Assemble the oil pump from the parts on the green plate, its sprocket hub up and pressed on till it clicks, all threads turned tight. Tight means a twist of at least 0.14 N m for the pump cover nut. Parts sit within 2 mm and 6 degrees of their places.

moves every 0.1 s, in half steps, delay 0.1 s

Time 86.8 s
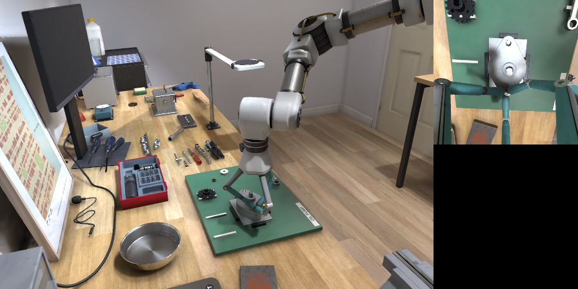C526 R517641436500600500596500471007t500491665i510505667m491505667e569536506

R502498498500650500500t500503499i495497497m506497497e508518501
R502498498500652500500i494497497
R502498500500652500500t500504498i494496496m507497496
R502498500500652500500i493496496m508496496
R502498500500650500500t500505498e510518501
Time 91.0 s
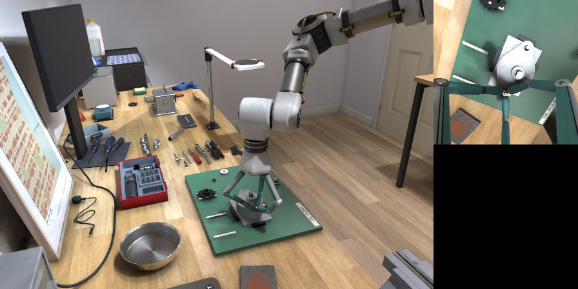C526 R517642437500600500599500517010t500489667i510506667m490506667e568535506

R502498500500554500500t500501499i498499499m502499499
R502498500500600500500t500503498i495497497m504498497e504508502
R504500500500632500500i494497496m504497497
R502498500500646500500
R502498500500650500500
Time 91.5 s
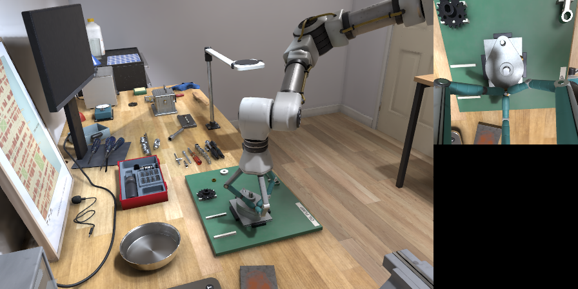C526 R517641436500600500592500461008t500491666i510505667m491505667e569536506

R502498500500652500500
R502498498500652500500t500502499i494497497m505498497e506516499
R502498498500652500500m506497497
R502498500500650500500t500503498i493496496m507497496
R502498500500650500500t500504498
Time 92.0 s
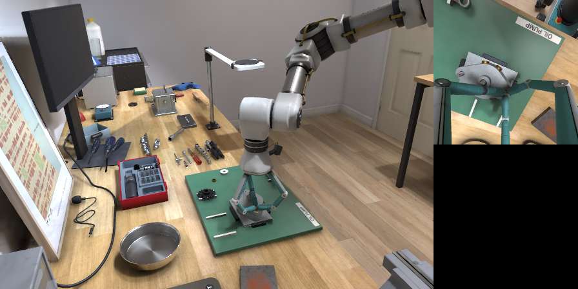C526 R517641436500600500506500400007t500491665i509505667m491505667e570540506

R502498500500652500500i492496496m508497496
R502498500500652500500e510520499
R502498500500652500500
R502498500500642500500
R504498500500602500500
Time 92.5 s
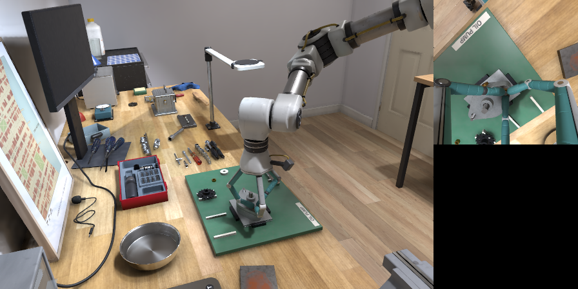C526 R517641436500600500414500450007t500492665i509505667m491505667e573545506

hold
R504498498500520500500t500503498i494496496m507497496
Rt500502499i495496497m506498497
Ri494496496
Ri495496497
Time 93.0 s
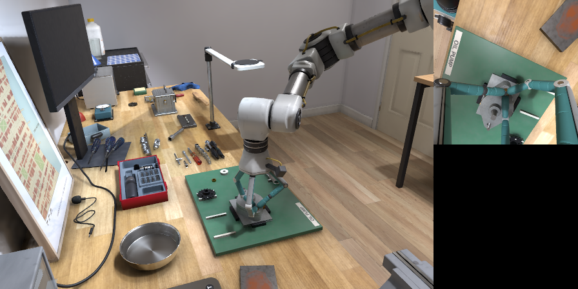C526 R517641437500600500402500482007t500492665i509505667m491505667e574547506

R504498500500496500500t500501500i497498499m503499499
R504498500500492500500t500500499i499500500m501500500
R504500500500464500500t500499500i501500500m499500500
R502500498500420502500t500498500i502501500m498501500e492484503
R502500498500380502500t500497500i503501500m498501500
R502498498500358500500t500497500m498502500
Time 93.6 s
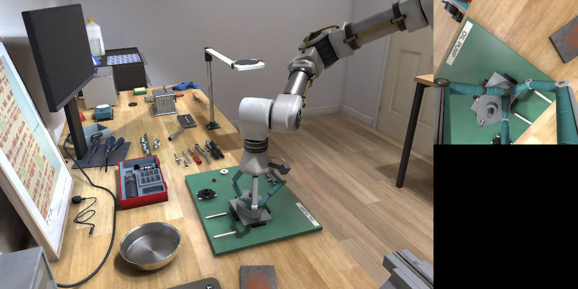C526 R517642436500600500410500456010t500490665i510506667m489505667e573546506

R502498498500352500500t500497500i502501500
R502496500500350500500m499501500
R502496500500350500500t500499501e490476501
R502496500500348500500
R502496500500348500500t500499501
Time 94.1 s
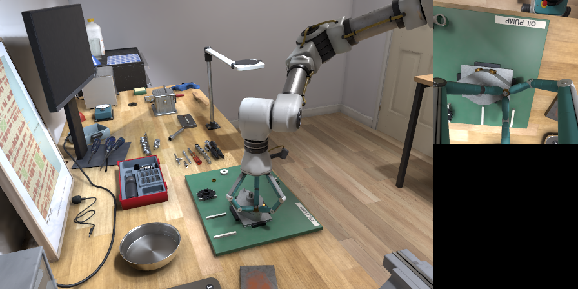C526 R517642436500600500497500400015t500487666i513507667m487507667e571542506

R502498500500348500500t500499501
R502496500500350500500
R502498500500350500500t500499501e490478499
R502498498500350500500m500501501
R502498498500348502500
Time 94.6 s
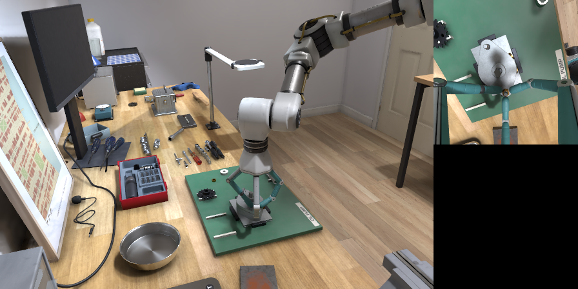C526 R517642437500600500588500453016t500485667i513507667m487507667e569538506

R504496498500374502500
R504496498500422500500
R504496500500466500500
R502498500
hold
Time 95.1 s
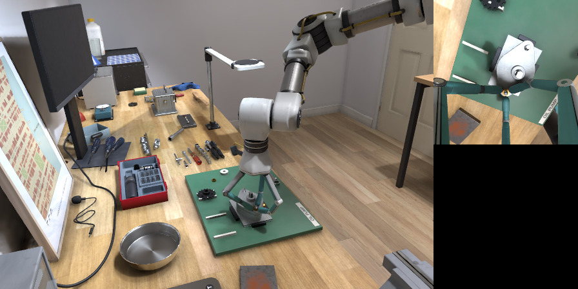C526 R517642436500600500598500518017t500485667i513507667m487508668e568535506

hold
R502498498500502500500t500503500i498499500m503498499
R502498498500506500500t500505500i496498500m504497499
Rm504497500
R504496500500516500500t500505500i496498500m504498500
R504496500500554500500t500501499i498499499m501499499
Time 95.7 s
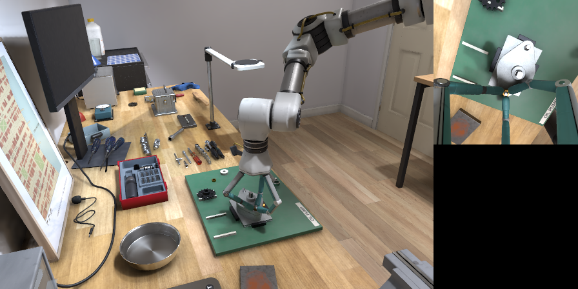C526 R517642436500600500599500516010t500489667i510506667m490506667e568535506

R504498500500600500500t500503498i495497497m504497497e504508502
R504500500500632500500t500503497
R502498498500646500500t500504498m505497497
R502498498500650500500
R502498500502652500500t500503499i495497497m506498497
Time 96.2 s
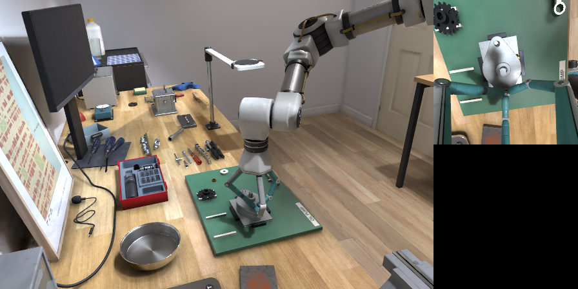C526 R517641436500600500587500451007t500491666i509505667m491505667e569537506

R502498500502652500500i494496497m506497497e506518499
R502498500500652500500t500504498i493496496m507497496
R502498500500650500500t500505498m508496496
R502498500500650500500t500505497i492495495m509496495
R502498498500650500500e510518499
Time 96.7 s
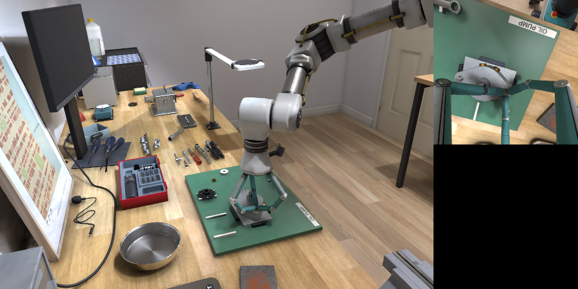C526 R517641437500600500495500400006t500492666i509505667m490505667e571541506

R502498498500652500500
R502498498500652500500
R502498498500644500500
R502498498500602502500
R502498500500554502500
